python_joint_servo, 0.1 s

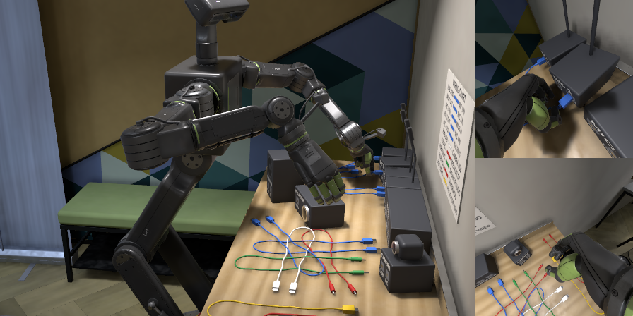R joints 93 96 -82 126 -108 72 -82, 414 -393 291, 29 46 -84, 60 -77 -21, 19, tips 15 30 125, 21 64 125, 4 64 125, -12 65 122, -27 67 109. L joints 78 51 -113 88 -138 71 -33, 534 389 25, 30 -8 -95, -14 -99 4, 9, tips 17 -30 105, 18 -64 108, 6 -44 75, -10 -41 66, -22 -39 59. Torso joints 459. Base. Camera 440 -1563 794, -20 92 -35, 98 21 0
right.servo_j([1.631, 1.671, -1.430, 2.196, -1.877, 1.248, -1.427])
right.gripper.move(0.019)
right.move_thumb(0.015, 0.030, 0.125)
right.move_index(0.021, 0.064, 0.125)
right.move_middle(0.004, 0.064, 0.125)
right.move_ring(-0.012, 0.065, 0.122)
right.move_little(-0.027, 0.067, 0.109)
left.servo_j([1.367, 0.883, -1.968, 1.540, -2.406, 1.244, -0.568])
left.gripper.move(0.009)
left.move_thumb(0.017, -0.030, 0.105)
left.move_index(0.018, -0.064, 0.108)
left.move_middle(0.006, -0.044, 0.075)
left.move_ring(-0.010, -0.041, 0.066)
left.move_little(-0.022, -0.039, 0.059)
torso.move(0.459)
base.move(0.000, 0.000, 0.000)

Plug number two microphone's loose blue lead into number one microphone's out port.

right.servo_j([1.630, 1.667, -1.430, 2.193, -1.879, 1.248, -1.426])
right.gripper.move(0.020)
right.move_little(-0.028, 0.067, 0.109)
left.servo_j([1.387, 0.894, -1.962, 1.484, -2.344, 1.156, -0.732])
left.gripper.move(0.008)
left.move_thumb(0.029, -0.030, 0.105)
left.move_index(0.017, -0.063, 0.108)
left.move_little(-0.021, -0.040, 0.059)
